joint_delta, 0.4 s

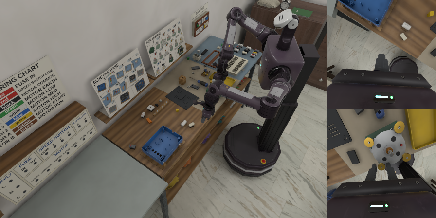R joints 120 17 -130 117 -51 12 -127, 392 -71 140, 0 0 -100, -75 -66 0, 29. L joints 121 65 -119 101 -79 3 119, 512 375 237, 20 6 -98, -7 -99 -8, 0. Torso joints 760. Base. Camera 562 1321 1440, 14 -64 -76, -99 -14 -6

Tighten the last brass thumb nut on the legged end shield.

R500500499499500502496471 B500500500
